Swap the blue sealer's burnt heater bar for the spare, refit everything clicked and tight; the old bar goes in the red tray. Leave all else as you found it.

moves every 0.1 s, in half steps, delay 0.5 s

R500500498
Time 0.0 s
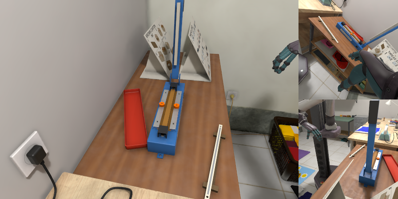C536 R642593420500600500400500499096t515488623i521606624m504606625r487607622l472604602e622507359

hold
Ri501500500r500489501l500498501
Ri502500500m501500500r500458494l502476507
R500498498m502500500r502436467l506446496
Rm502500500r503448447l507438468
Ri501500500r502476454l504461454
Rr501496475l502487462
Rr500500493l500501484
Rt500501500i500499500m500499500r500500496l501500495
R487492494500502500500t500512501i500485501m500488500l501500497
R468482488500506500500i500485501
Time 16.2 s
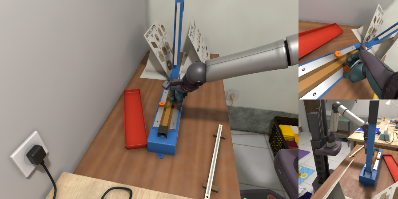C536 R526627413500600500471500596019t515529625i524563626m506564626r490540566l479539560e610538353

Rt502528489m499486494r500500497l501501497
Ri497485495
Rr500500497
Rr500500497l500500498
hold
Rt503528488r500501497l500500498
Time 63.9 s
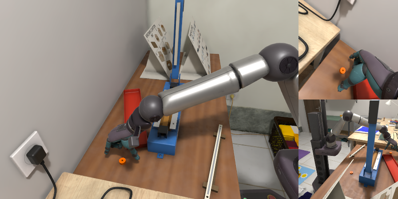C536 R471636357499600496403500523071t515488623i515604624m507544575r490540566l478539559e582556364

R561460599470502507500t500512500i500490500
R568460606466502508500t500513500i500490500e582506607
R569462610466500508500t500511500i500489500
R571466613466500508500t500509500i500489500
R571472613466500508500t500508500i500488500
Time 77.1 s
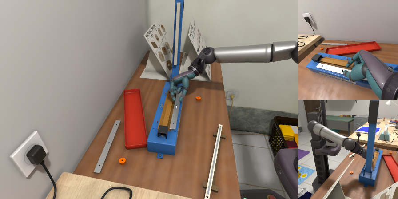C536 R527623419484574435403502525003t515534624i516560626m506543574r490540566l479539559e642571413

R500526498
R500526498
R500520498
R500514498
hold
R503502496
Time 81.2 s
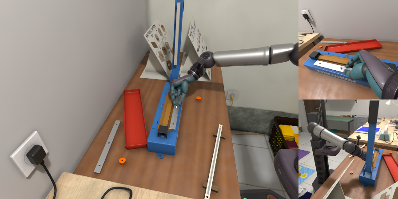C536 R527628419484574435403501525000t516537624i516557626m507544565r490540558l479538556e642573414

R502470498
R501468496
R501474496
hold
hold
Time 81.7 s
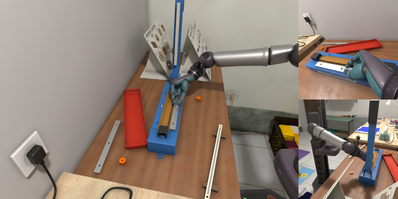C536 R527627420484571431403501525000t516538624i516557626m507544565r490540558l479538556e642575415

hold
hold
hold
hold
hold
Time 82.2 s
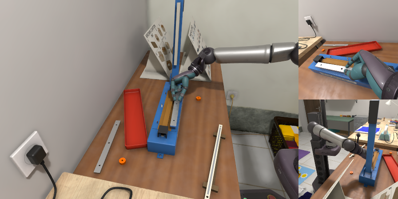C536 R527622419484571431403502525000t515538624i516558626m507544565r490540558l479538556e642573414

R512480502
R527464507
R563460520
R596470532498500502500
R623488541
R632504547e590510484
R633518551498500500500e584514485
R628532554e553490475
R624548557498500500500e524474470
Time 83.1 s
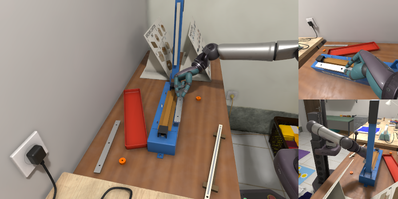C536 R533618421484571431403502525000t515538624i516558626m507544565r490540558l479538556e645571412

R613558558498500500500e502472478
R597572559e487488495
R579578557498500500500e476502510
R554580549e464510520
R534574539e459512523
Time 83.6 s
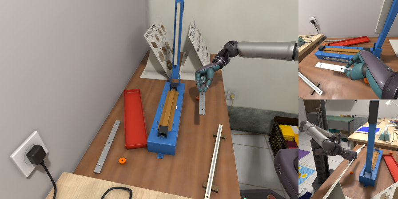C536 R560621432483570430403502525000t515538624i516558626m507544565r490540558l479538556e662571409

R516562523500500500500e460508519
R508548512e467504514
R504530503e479502506
Re487500502
hold
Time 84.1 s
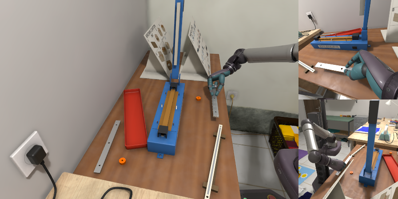C536 R577636444483568429403502525000t515538624i516558626m507544565r490540558l479538556e660569407

Rl500499502
Rl500500503
Rl500500503
Rt501506498i501495498l500500501
Rt500499500i500499500l500500498
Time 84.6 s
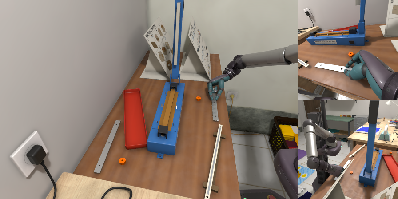C536 R579644446482568429403501526000t515538624i516558626m507544565r490540558l480538556e654570410

Rt500498500i500502500
Rt500496500i499505500
Rt500496500i499505500
hold
Ri499504500
hold
Ri500503500
Rl501500500
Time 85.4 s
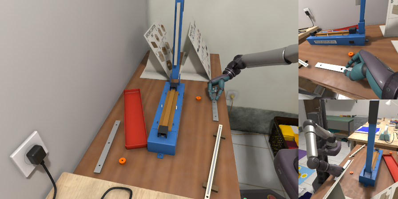C536 R579644446482569429403501526000t516536624i516558626m507544565r490540557l479538557e653570410

Rt500501500i501498499m500500510r500500509l500501503
Rt500508498i501489497m500500508r500500508l500501502
Rt501518494i503480493m500500504r500501504l500502500
R498500498t503526489i505474489m500500497r500501498l501501498
Rt503525489i505476489
Rt502519492i504482492m500500497r500500497l501500498
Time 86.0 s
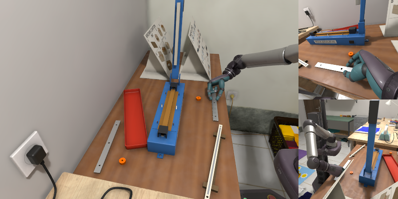C536 R579644446482569429403502526005t515533624i515563626m507544565r490540557l479538556e653570410

R500498498t502516494i503485494m500500497r500500497l500500498e492494499
Rt500509497i501492497m500500497l500500498
Rt499502499i497501500m500500497r499500497l500500498
Rt499493502i497509503m499500506r500500505l500500504
Rt500493502m499500504
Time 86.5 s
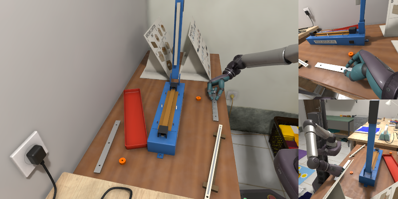C536 R579644446482569429403502526000t516536624i516557625m507543569r490541562l479539556e653570410

hold
Ri499505502m500500502l500500502
R500500498i499505501m500500502r499500502l500500502
Ri499506501m500500502
Ri499506501m500500502
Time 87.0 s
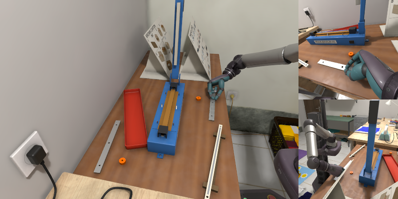C536 R579644446483568429403502526000t515539622i517554623m507543567r490540560l479539554e652569410

Rm500500502
Ri499505501
hold
Ri499505501
hold
Ri499505502
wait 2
Ri499504501
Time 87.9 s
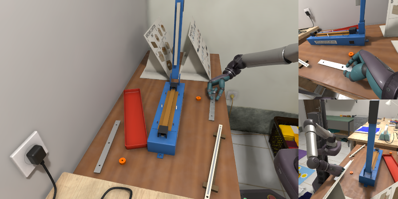C536 R579643446482568429403502526003t515534624i516560625m506543574r490541566l479539560e652569410

R498502498
hold
R498496498
R497478493502500498500e486478485
R494458487506500499500i499503500e475456471
R486442475514500499500i500498499e460434450
R483442470517500497500e466432443
R486460477514500499500i501497499e477454457
hold
R499494496502500500500i500499500
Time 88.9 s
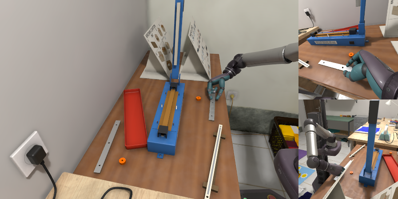C536 R579642446483569429403502526005t515534624i515563627m506543574r490541566l479539560e652568409

hold
hold
hold
Rt500498501i500504501
Rt499486502i498517502
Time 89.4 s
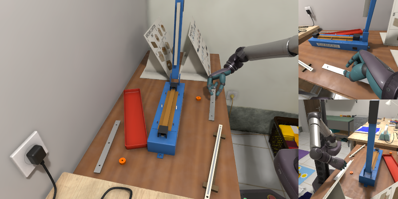C536 R576633442483575436403500526003t515534624i516560625m506543574r490541566l479539560e646557400

Rt500470502i499533501
Rt500461499i500539498
Rt501467497i501530496
Rt500480496
hold
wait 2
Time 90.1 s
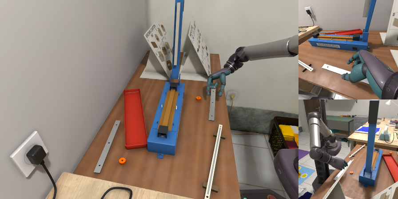C536 R576633442483575436403501526034t515514627i514583628m506543574r490541566l479539560e646557400

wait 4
R484492487506500499500t500511501i500495501
R464486473514500499500t500516500i500488501
R437478454525500496500t500515499i500488501
R417474442533500496500t500511493i500492499
R402472435538500495500t501512486i500491490
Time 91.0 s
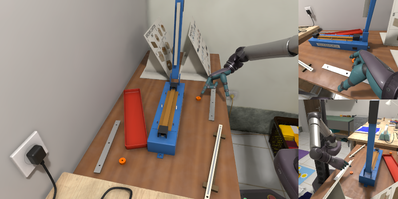C536 R576633442483575436403501526071t515488623i515605624m506543574r490541566l479539560e646557400

R395474432542500494500t501511485i500489484
R388476433542500494500t501512489i501489484
R386478432544500494500t501512494i501491490
R386482434543500496500t500508498i501490497
R386484436542500495500t500505499i501490499
